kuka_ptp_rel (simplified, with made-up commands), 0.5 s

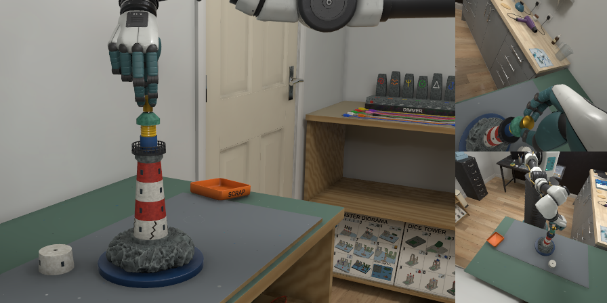R joints 81 16 30 41 -108 -78, 625 -294 1149, -1 0 -100, 23 97 0, 17, tips 15 30 124, 24 63 125, 6 62 125, -10 43 56, -22 42 51. Torso joints 432. Base. Camera 764 618 1268, -28 -93 -22, -96 29 1

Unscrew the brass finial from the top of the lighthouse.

PTP_REL {A1 -13.55, A2 1.57, A3 26.81, A4 3.39, A5 -0.17, A6 22.69}
GRIP(23.9)
SET_thumb({thumb_x 1.3, thumb_y -16.4, thumb_z 4.2})
SET_index({index_x 1.4, index_y 9.6, index_z 2.4})
SET_middle({middle_x 0.1, middle_y 11.1, middle_z 3.1})
